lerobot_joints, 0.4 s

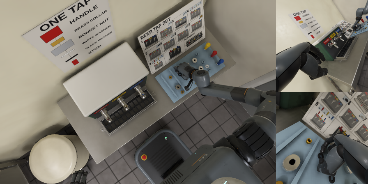R joints -8 59 -44 88 -10 -21 79, 428 -392 808, 1 0 -100, 100 -9 1, 7, tips 17 29 107, 25 61 109, 6 44 69, -13 40 61. L joints -40 41 9 93 -49 58 69, 330 371 977, 37 -39 -84, -60 59 -54, 22, tips 17 -27 123, 25 -66 124, 6 -66 125, -14 -66 121. Torso joints 842. Base. Camera 316 44 2107, 15 -13 -98, -65 -76 0
{"right_j1.pos": -7.8, "right_j2.pos": 58.9, "right_j3.pos": -43.8, "right_j4.pos": 88.1, "right_j5.pos": -9.5, "right_j6.pos": -21.4, "right_j7.pos": 79.2, "right_grip.pos": 7, "right_thumb_x.pos": 17.2, "right_thumb_y.pos": 28.9, "right_thumb_z.pos": 107.4, "right_index_x.pos": 25.2, "right_index_y.pos": 60.5, "right_index_z.pos": 108.8, "right_middle_x.pos": 5.6, "right_middle_y.pos": 43.7, "right_middle_z.pos": 68.8, "right_ring_x.pos": -13.2, "right_ring_y.pos": 40.4, "right_ring_z.pos": 60.8, "left_j1.pos": -39.8, "left_j2.pos": 41.0, "left_j3.pos": 9.1, "left_j4.pos": 92.6, "left_j5.pos": -48.5, "left_j6.pos": 58.1, "left_j7.pos": 68.6, "left_grip.pos": 23, "left_thumb_x.pos": 16.5, "left_thumb_y.pos": -27.4, "left_thumb_z.pos": 123.2, "left_index_x.pos": 25.2, "left_index_y.pos": -66.0, "left_index_z.pos": 124.5, "left_middle_x.pos": 5.6, "left_middle_y.pos": -65.8, "left_middle_z.pos": 124.9, "left_ring_x.pos": -14.3, "left_ring_y.pos": -66.2, "left_ring_z.pos": 121.0, "t1.pos": 842.3, "forward.pos": 0.0, "left.pos": 0.0, "turn_left.pos": 0.0}

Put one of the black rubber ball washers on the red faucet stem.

{"right_j1.pos": -8.8, "right_j2.pos": 63.8, "right_j3.pos": -43.6, "right_j4.pos": 94.7, "right_j5.pos": -6.6, "right_j6.pos": -24.2, "right_j7.pos": 79.4, "right_grip.pos": 0, "right_thumb_x.pos": 18.2, "right_thumb_y.pos": 35.0, "right_thumb_z.pos": 105.6, "right_index_x.pos": 25.2, "right_index_y.pos": 55.4, "right_index_z.pos": 107.0, "right_middle_x.pos": 5.6, "right_middle_y.pos": 44.7, "right_middle_z.pos": 66.1, "right_ring_x.pos": -13.3, "right_ring_y.pos": 42.1, "right_ring_z.pos": 58.7, "left_j1.pos": -39.8, "left_j2.pos": 41.0, "left_j3.pos": 9.1, "left_j4.pos": 92.6, "left_j5.pos": -48.5, "left_j6.pos": 58.1, "left_j7.pos": 68.6, "left_grip.pos": 23, "left_thumb_x.pos": 16.8, "left_thumb_y.pos": -26.8, "left_thumb_z.pos": 122.9, "left_index_x.pos": 24.8, "left_index_y.pos": -66.0, "left_index_z.pos": 124.4, "left_middle_x.pos": 5.6, "left_middle_y.pos": -65.6, "left_middle_z.pos": 124.7, "left_ring_x.pos": -14.0, "left_ring_y.pos": -65.9, "left_ring_z.pos": 121.0, "t1.pos": 842.3, "forward.pos": 0.0, "left.pos": 0.0, "turn_left.pos": 0.0}
